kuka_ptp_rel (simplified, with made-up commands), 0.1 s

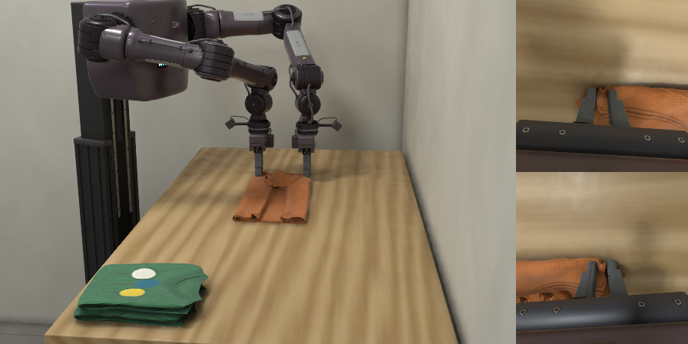R joints 79 -19 -107 73 -78 -7 162, 340 152 816, 2 -5 -100, -36 93 -5, 15. L joints 94 39 -123 96 -57 1 -15, 478 196 816, 2 -5 -100, 33 -94 5, 16. Torso joints 735. Base. Camera 1253 -1672 1393, -43 86 -27, 89 45 -1

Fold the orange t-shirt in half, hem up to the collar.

R: PTP_REL {A1 -0.03, A2 0.49, A3 0.17, A4 0.26, A5 0.12, A6 0.21, A7 -0.29}
R: GRIP(9.0)
L: PTP_REL {A1 -0.09, A2 -0.34, A3 0.12, A4 -0.13, A5 -0.03, A6 -0.06, A7 0.21}
L: GRIP(9.5)
